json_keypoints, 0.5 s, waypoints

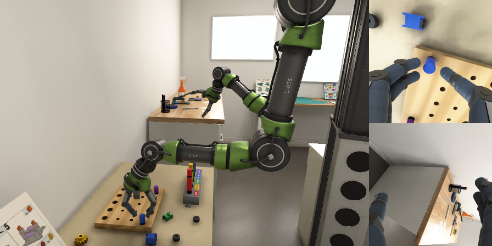R 569 -374 320, 80 -25 -54, 52 -16 84, 126, tips 0 -75 146, 12 74 147, -12 74 147. L 504 313 70, -6 -3 -100, 88 48 -7, 30, tips 0 24 145, 12 -23 147, -12 -23 147. Base. Camera 73 888 594, 40 -87 -28, -91 -42 0
{"right": {"points": [472.6, -343.8, 385.6, 530.7, -361.7, 259.0, 606.7, -385.5, 381.5], "thumb": [0.0, -74.9, 145.6], "index": [11.5, 73.7, 146.7], "middle": [-11.5, 73.7, 146.7]}, "left": {"points": [510.5, 317.2, 189.6, 525.4, 325.1, 68.3, 482.0, 301.5, 71.5], "thumb": [0.0, 23.6, 145.2], "index": [11.5, -22.9, 146.5], "middle": [-11.5, -23.2, 146.6]}, "base": [0.0, 0.0, 0.000]}

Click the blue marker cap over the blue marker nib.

{"right": {"points": [472.6, -343.9, 385.5, 530.9, -361.8, 259.0, 606.7, -385.7, 381.5], "index": [11.5, 73.6, 146.8], "middle": [-11.5, 73.6, 146.8]}, "left": {"points": [509.5, 316.5, 164.2, 512.4, 317.8, 43.9, 494.9, 308.3, 45.0], "thumb": [0.0, 9.0, 142.2], "index": [11.5, -9.4, 144.4], "middle": [-11.5, -9.1, 144.5]}}
